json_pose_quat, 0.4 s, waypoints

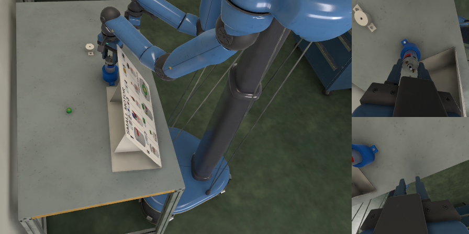R 351 -304 125, 1 0 -100, 0 -100 0, 28. L 439 -140 121, 0 0 -100, -88 47 0, 43. Base. Camera 328 896 1198, -13 -57 -81, -99 0 16
{"right": {"position": [0.351, -0.304, 0.125], "rotation": [0.000, 1.000, 0.000, 0.004], "gripper": 0.028}, "left": {"position": [0.439, -0.140, 0.121], "rotation": [0.000, -0.517, 0.856, 0.001], "gripper": 0.043}, "base": [0.000, 0.000, 0.000]}

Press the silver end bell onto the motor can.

{"right": {"position": [0.352, -0.305, 0.125], "rotation": [0.000, 1.000, 0.000, 0.003]}, "left": {"position": [0.439, -0.140, 0.131], "rotation": [-0.001, -0.514, 0.858, -0.003], "gripper": 0.033}, "base": [0.001, 0.000, 0.000]}
